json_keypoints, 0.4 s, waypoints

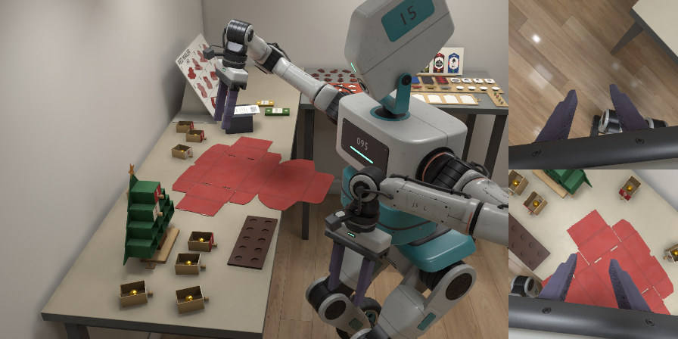R 425 -310 1056, 26 0 -97, -1 -100 0, 56. L 374 288 883, 16 6 -98, 35 -94 0, 57. Base. Camera 851 926 1649, -34 -79 -50, -91 41 -3
{"right": {"points": [393.9, -309.0, 1172.1, 425.5, -271.6, 1056.2, 424.9, -347.5, 1056.4]}, "left": {"points": [354.6, 280.7, 1000.7, 387.4, 252.1, 882.5, 360.6, 323.9, 882.5]}, "base": [0.0, 0.0, 0.000]}

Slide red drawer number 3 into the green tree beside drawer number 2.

{"right": {"points": [375.4, -443.9, 1121.6, 414.8, -412.9, 1006.2, 402.2, -487.7, 1006.7]}, "left": {"points": [354.5, 280.4, 1000.9, 387.3, 251.8, 882.7, 360.5, 323.6, 882.7]}, "base": [0.1, 0.0, 0.000]}
